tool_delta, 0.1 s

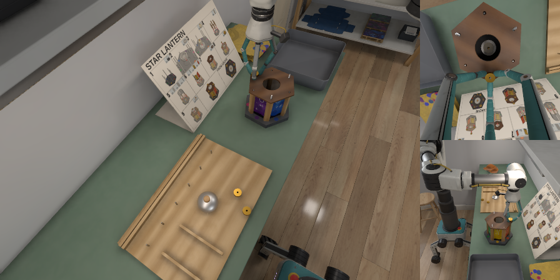R 114 556 609, 0 100 -1, -96 0 -27, 20, tips 0 -16 199, 14 9 200, -15 9 199. Base. Camera 706, -7 85 52, 100 8 0

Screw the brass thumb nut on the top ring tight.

R499500500500500496502t500499500i501501500m499500500 B500500500
